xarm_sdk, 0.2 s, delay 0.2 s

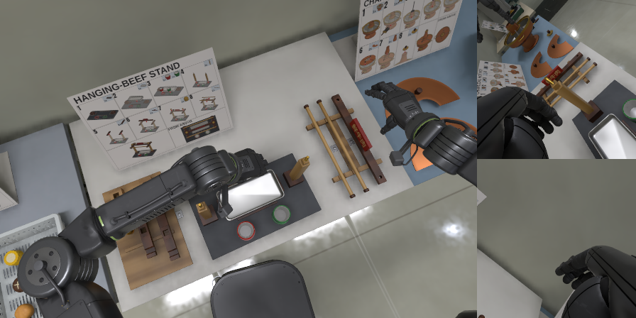R 521 -342 372, 34 3 -94, 94 8 34, 81, tips 9 -12 102, 18 86 105, 3 84 105, -10 84 102, -23 83 89. L 459 -19 307, 4 8 -100, -16 98 7, 46, tips 6 -11 104, 18 -69 105, 3 -69 105, -10 -69 102, -23 -70 92. Base. Camera 295 45 1047, 27 -7 -96, -25 -97 0
right.set_servo_cartesian([521.0, -341.6, 371.9, 160.0, -0.2, 95.1])
right.set_gripper_position(850)
right.move_thumb(8.8, -11.6, 102.5)
right.move_index(17.6, 85.8, 105.2)
right.move_middle(3.2, 84.0, 105.1)
right.move_ring(-10.4, 83.5, 102.3)
right.move_little(-23.5, 82.8, 88.5)
left.set_servo_cartesian([459.3, -18.8, 307.1, 175.7, 3.1, -171.0])
left.set_gripper_position(482)
left.move_thumb(5.7, -10.7, 103.8)
left.move_index(18.0, -68.9, 105.4)
left.move_middle(3.3, -69.1, 105.0)
left.move_ring(-10.4, -68.6, 102.2)
left.move_little(-23.0, -69.9, 91.8)
base.move(0.0, 0.0, 0.0)

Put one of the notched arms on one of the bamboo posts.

right.set_servo_cartesian([521.0, -341.2, 372.2, 160.0, -0.1, 95.0])
right.set_gripper_position(846)
right.move_thumb(8.8, -11.2, 103.0)
right.move_middle(3.7, 83.9, 105.2)
right.move_ring(-10.4, 83.3, 102.3)
right.move_little(-23.2, 82.5, 88.2)
left.set_servo_cartesian([444.4, 99.6, 304.3, 175.8, 5.2, -171.6])
left.set_gripper_position(480)
left.move_thumb(5.5, -10.2, 103.7)
left.move_middle(3.3, -69.8, 104.6)
left.move_ring(-10.5, -68.4, 102.2)
left.move_little(-22.7, -69.4, 92.1)
base.move(0.2, -0.1, 0.0)
